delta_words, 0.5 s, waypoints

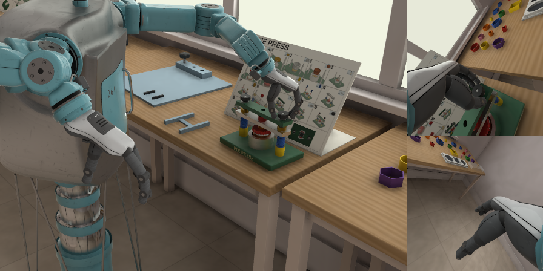R -146 452 718, 0 100 0, 92 0 -40, 96, tips 15 -12 123, 21 106 124, 4 106 125. L 232 556 1274, 2 100 -1, -99 2 -16, 36, tips 15 -21 124, 24 -72 126, 7 -72 125. Base. Camera 710, 1 44 90, 100 -1 0

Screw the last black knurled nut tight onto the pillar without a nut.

R right 0 L right 0 tipaway 1 ccw 60 open 1t499500500i500501500m499500500 B500500500
